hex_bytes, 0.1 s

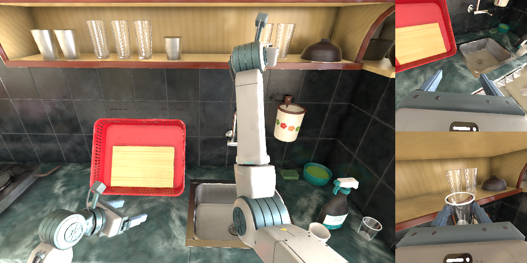R 204 98 689, 40 7 91, 92 0 -40, 57. L -209 526 433, 43 57 70, 85 0 -52, 92. Head 2 29. Camera 960, 0 49 87, 100 0 0

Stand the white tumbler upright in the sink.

82475C89885E7EE7EF8088007FF7FF8008008002AE800800
